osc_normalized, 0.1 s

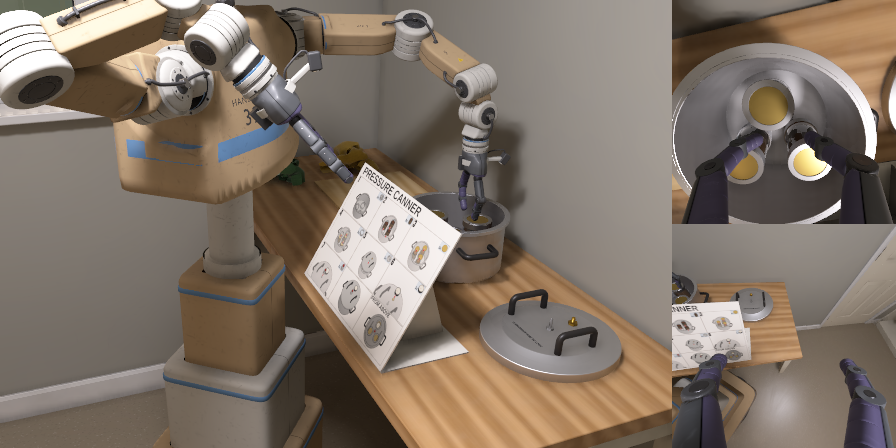R 344 -339 467, 62 26 -74, 47 -88 9, 126, tips 0 -74 146, 0 74 147. L 466 335 145, 1 -1 -100, 52 -86 1, 47, tips 0 32 146, 0 -32 147. Base. Camera 647 -1271 801, -28 87 -40, 95 31 1

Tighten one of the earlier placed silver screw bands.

[0.000, 0.000, 0.000, 0.000, 0.000, 0.000, -1.00, 0.000, 0.000, 0.000, 0.000, 0.000, 0.000, 0.032, 0.072, -0.016, -0.004, 0.003, 0.114, 0.27, 0.000, 0.000, 0.000, 0.000, 0.000, 0.000, 0.000, 0.000, 0.000]
